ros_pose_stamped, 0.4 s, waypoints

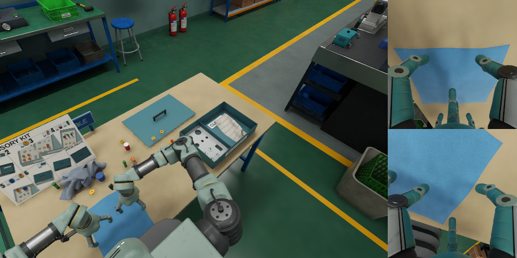R 432 -81 59, 0 4 -100, -7 -100 -4, 99, tips 0 -58 147, 50 29 146, -50 29 147. L 436 97 58, 0 -5 -100, 90 44 -2, 99, tips 0 58 147, 50 -29 147, -50 -29 147. Base. Camera 10 -28 1062, 44 -47 -77, -68 -73 5
right_pose: {position: {x: 0.4316, y: -0.0805, z: 0.0586}, orientation: {x: -0.999, y: 0.034, z: -0.001, w: 0.022}}
right_gripper: {position: 0.0995}
right_thumb: {thumb_x: 0.0000, thumb_y: -0.0580, thumb_z: 0.1469}
right_index: {index_x: 0.0501, index_y: 0.0289, index_z: 0.1465}
right_middle: {middle_x: -0.0497, middle_y: 0.0286, middle_z: 0.1470}
left_pose: {position: {x: 0.4357, y: 0.0967, z: 0.0584}, orientation: {x: 0.531, y: 0.847, z: -0.019, w: 0.014}}
left_gripper: {position: 0.0995}
left_thumb: {thumb_x: 0.0000, thumb_y: 0.0577, thumb_z: 0.1467}
left_index: {index_x: 0.0502, index_y: -0.0291, index_z: 0.1466}
left_middle: {middle_x: -0.0499, middle_y: -0.0286, middle_z: 0.1471}
base: {forward: 0.0000, left: 0.0000, turn_left: 0.000}

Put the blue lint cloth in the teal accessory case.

right_pose: {position: {x: 0.4309, y: -0.0794, z: 0.0564}, orientation: {x: -0.999, y: 0.034, z: -0.004, w: 0.021}}
right_gripper: {position: 0.0997}
right_thumb: {thumb_x: 0.0000, thumb_y: -0.0582, thumb_z: 0.1469}
right_index: {index_x: 0.0505, index_y: 0.0290, index_z: 0.1464}
right_middle: {middle_x: -0.0497, middle_y: 0.0292, middle_z: 0.1469}
left_pose: {position: {x: 0.4361, y: 0.0963, z: 0.0564}, orientation: {x: 0.531, y: 0.847, z: -0.018, w: 0.015}}
left_gripper: {position: 0.0999}
left_thumb: {thumb_x: 0.0000, thumb_y: 0.0579, thumb_z: 0.1467}
left_index: {index_x: 0.0504, index_y: -0.0294, index_z: 0.1466}
left_middle: {middle_x: -0.0503, middle_y: -0.0287, middle_z: 0.1471}
base: {forward: 0.0000, left: 0.0001, turn_left: 0.000}
